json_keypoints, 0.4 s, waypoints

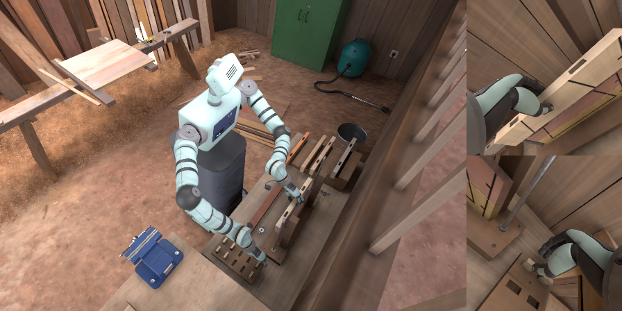R 581 -365 86, 1 0 -100, 100 0 1, 21, tips 13 22 104, 17 56 105, 3 57 105. L 579 -85 215, 14 0 -99, -99 -8 -14, 17, tips 12 -33 104, 18 -62 105, 4 -64 105. Base. Camera 710 -736 1286, -38 51 -77, 80 60 0
{"right": {"points": [580.1, -365.6, 205.8, 560.0, -365.1, 85.7, 601.5, -365.2, 86.0], "thumb": [12.7, 22.5, 104.3], "index": [17.4, 56.4, 105.4], "middle": [3.1, 56.7, 105.0]}, "left": {"points": [561.8, -85.2, 333.8, 560.4, -86.8, 212.4, 597.3, -83.9, 217.7], "thumb": [11.6, -33.0, 104.3], "index": [17.7, -62.4, 105.4], "middle": [4.1, -63.6, 105.2]}, "base": [0.0, 0.0, 0.000]}

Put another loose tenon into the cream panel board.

{"right": {"points": [586.4, -373.5, 166.4, 565.2, -373.4, 46.4, 607.5, -373.5, 46.4], "thumb": [12.9, 21.7, 104.3], "middle": [3.0, 57.4, 105.0]}, "left": {"points": [580.2, -85.3, 322.0, 586.6, -87.1, 201.7, 608.9, -85.4, 204.9], "thumb": [12.9, -48.9, 97.7], "index": [17.1, -54.7, 103.8], "middle": [4.3, -55.7, 103.0]}}
